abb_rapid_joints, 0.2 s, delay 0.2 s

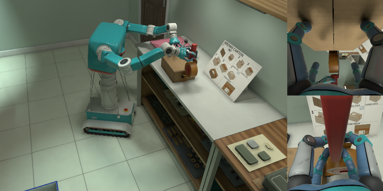R joints 88 73 -51 77 -87 44 -40, 711 -333 259, 84 39 -38, 3 -72 -70, 27, tips 0 -19 123, 21 0 123, 0 22 123, -20 0 122. L joints 97 11 -33 55 68 -80 -54, 611 -109 145, 28 -58 -77, 41 80 -45, 113, tips 0 64 123, 61 0 124, 0 -62 123, -63 0 123. Torso joints 247. Base. Camera 544 -1922 1112, -8 78 -61, 99 12 2
T_ROB_R: MoveAbsJ [87.9,72.8,-51.2,77.0,-87.2,43.6,-40.5], vmax, fine, tool0;
T_ROB_R: g_MoveTo 26.8;
T_ROB_R: Set_thumb [0.0,-18.6,123.2];
T_ROB_R: Set_index [21.0,0.0,122.9];
T_ROB_R: Set_middle [0.0,21.6,123.2];
T_ROB_R: Set_ring [-19.5,0.0,122.4];
T_ROB_L: MoveAbsJ [97.0,10.6,-33.2,54.8,67.5,-79.9,-54.5], vmax, fine, tool0;
T_ROB_L: g_MoveTo 112.6;
T_ROB_L: Set_thumb [0.0,63.9,122.9];
T_ROB_L: Set_index [61.2,0.0,123.5];
T_ROB_L: Set_middle [0.0,-62.0,123.3];
T_ROB_L: Set_ring [-62.6,0.0,123.0];
Set_torso [247.1];
Set_base [0.0,0.0,0.0];

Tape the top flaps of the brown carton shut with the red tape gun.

T_ROB_R: MoveAbsJ [88.3,72.8,-51.7,78.1,-88.6,43.5,-38.8], vmax, fine, tool0;
T_ROB_R: g_MoveTo 12.0;
T_ROB_R: Set_thumb [2.0,10.5,105.2];
T_ROB_R: Set_index [-22.7,3.0,85.4];
T_ROB_R: Set_middle [6.0,-23.4,79.2];
T_ROB_R: Set_ring [18.4,3.0,87.4];
T_ROB_L: MoveAbsJ [95.7,10.5,-33.7,55.6,67.1,-79.3,-54.4], vmax, fine, tool0;
T_ROB_L: g_MoveTo 120.0;
T_ROB_L: Set_thumb [0.0,70.7,121.7];
T_ROB_L: Set_index [88.1,0.0,112.5];
T_ROB_L: Set_middle [0.0,-62.2,123.3];
T_ROB_L: Set_ring [-62.2,0.0,122.9];
